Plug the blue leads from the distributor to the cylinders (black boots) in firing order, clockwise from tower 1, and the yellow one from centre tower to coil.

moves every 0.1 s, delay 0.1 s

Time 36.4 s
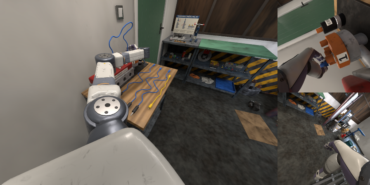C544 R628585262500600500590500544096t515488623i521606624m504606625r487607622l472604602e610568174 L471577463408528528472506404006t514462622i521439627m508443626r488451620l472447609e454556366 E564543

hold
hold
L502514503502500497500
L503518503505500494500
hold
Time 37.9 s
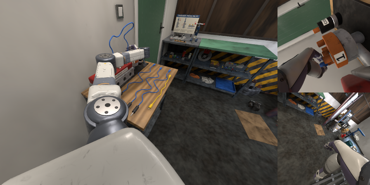C544 R628585262500600500590500544096t515488623i521606624m504606625r487607622l472604602e611568173 L471579462407526526473500404003t513461622i521441626m509445626r489453620l472449609e455556365 E564543

hold
hold
hold
L503499499500500500500t508459475i498530486m496516492
L501500500t506472486i499520491m496509495r499494501l499496500
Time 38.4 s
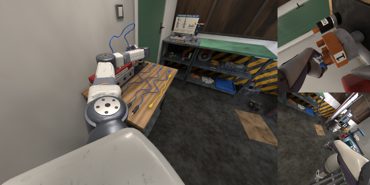C544 R628585262500600500590500544096t515488623i521606624m504606625r487607622l472604602e611568173 L471579462407526526473500404003t514461622i521441626m509445626r489453620l472449609e455556365 E564543

L500500500t503498498i499501497m496494499r499482503l499486501
Lt501516502i500488499m496485500r499478502l500479500
Lt501519502i499487499m499485500r500485501l501482499
L503500500t500519502i499488500m499487500r500490500l501490499
L511497497t500507501i499496500m499495500
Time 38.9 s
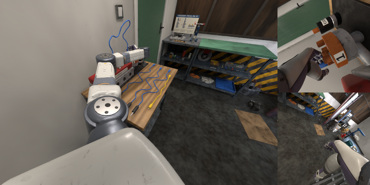C544 R628585262500600500590500544096t515488623i521606624m504606625r487607622l472604602e610568173 L471579462407525526473500404034t515478624i521428625m505430625r488430622l473426609e455556365 E564543

L520494493t500501500
Re500501500 L524494488499502499500t500498500i500502500e506496502
L522494483496504498500i500501500
L514494474492507496500
L506495466489511495500
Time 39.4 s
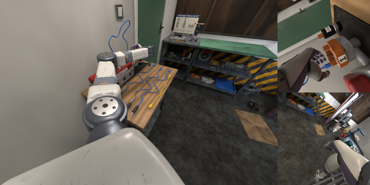C544 R628585262500600500590500544096t515488623i521606624m504606625r487607622l472604602e610568173 L481576455409530530467495406036t515479624i521428625m504428626r488427622l473426609e454555365 E564543

L502495462487513494500
L501495462486513494500
L502496463486513494500
L502496463487513494500
L502497463487513493500
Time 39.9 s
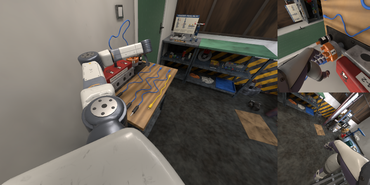C544 R628585262500600500590500544096t515488623i521606624m504606625r487607622l472604602e610568173 L483574437421545541446480418036t515479624i521428625m504428626r488427622l473426609e439552359 E564543

L501497464486513493500
L501498464486513494500e477504486
L502499464486513494500
L502500464486513494500
L501501464486513493500
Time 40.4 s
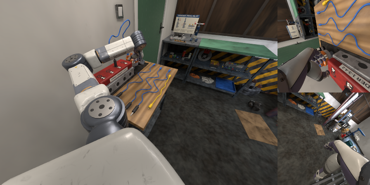C544 R628585262500600500590500544096t515488623i521606624m504606625r487607622l472604602e610568173 L485574416439565545424469442036t515479624i521428625m504428626r488427622l473426609e424553349 E564543

L501503464486513493500
L501504464486513494500
L502506465486513494500e487509487
L502507465486513494500
L502508465486513493500
